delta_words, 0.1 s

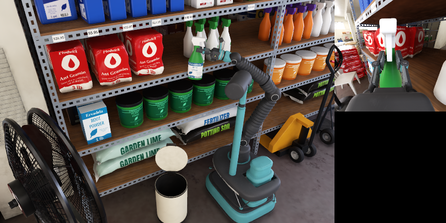R 185 614 1684, -96 -21 20, 20 0 98, 28. Camera 1917, -2 54 84, 100 3 0

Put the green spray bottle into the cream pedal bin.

R right 1 down 54 away 8 cw 1 tipright 4 close 10
